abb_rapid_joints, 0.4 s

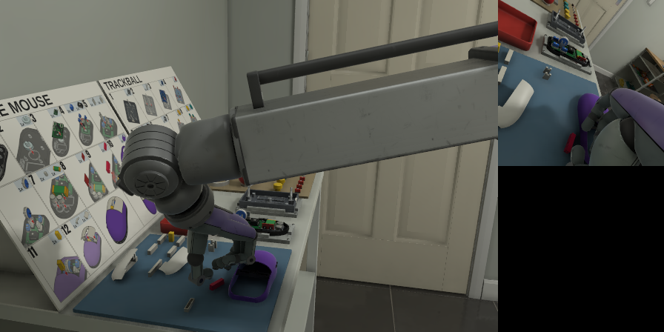R joints -29 78 254 -27 -103 132, 669 234 24, 0 0 -100, -24 -97 0, 7, tips 18 29 104, 18 67 105, 6 36 87, -8 32 78, -19 32 70. Torso joints 698. Base. Camera 338 726 371, 48 -83 -29, -87 -50 1
MoveAbsJ [-28.6,78.0,254.0,-27.2,-103.3,132.1], vmax, fine, tool0;
g_MoveTo 7.5;
Set_thumb [17.6,29.0,103.8];
Set_index [17.8,66.8,105.0];
Set_middle [6.5,36.2,87.1];
Set_ring [-8.5,31.8,78.2];
Set_little [-18.5,32.3,70.2];
Set_torso [698.1];
Set_base [0.0,0.0,0.0];

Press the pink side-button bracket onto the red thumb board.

MoveAbsJ [-28.6,76.9,258.9,-27.1,-102.3,132.6], vmax, fine, tool0;
g_MoveTo 9.9;
Set_thumb [17.6,27.2,103.9];
Set_index [17.3,68.6,105.4];
Set_middle [5.7,36.7,86.8];
Set_ring [-8.5,31.7,78.0];
Set_little [-18.3,32.4,70.6];
Set_base [-0.2,0.1,0.0];
